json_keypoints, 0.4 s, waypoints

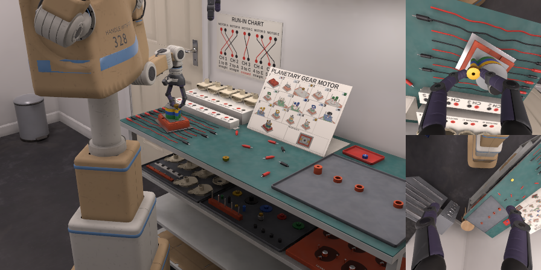R 385 -140 638, 0 0 -100, 0 100 0, 126, tips 0 -74 146, 0 74 147. L 128 565 118, 0 0 -100, -90 43 0, 20, tips 0 19 146, 0 -18 146. Base. Camera 529 -1328 809, -14 91 -40, 99 14 -1
{"right": {"points": [385.3, -139.5, 758.2, 385.0, -212.9, 638.5, 385.0, -66.8, 638.0], "thumb": [0.0, -74.4, 146.1], "index": [0.0, 73.6, 146.7]}, "left": {"points": [128.1, 564.7, 238.4, 109.4, 573.2, 118.5, 145.6, 555.8, 118.3], "thumb": [0.0, 18.8, 145.7], "index": [0.0, -18.0, 146.0]}, "base": [0.0, 0.0, 0.000]}

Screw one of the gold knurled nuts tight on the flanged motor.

{"right": {"points": [385.1, -139.7, 758.4, 384.9, -213.1, 638.6, 384.9, -67.0, 638.2]}, "left": {"points": [128.2, 564.6, 238.5, 105.7, 574.7, 118.6, 149.5, 554.1, 118.4], "thumb": [0.0, 22.4, 145.8], "index": [0.0, -21.3, 146.1]}, "base": [-0.2, 0.1, 0.000]}
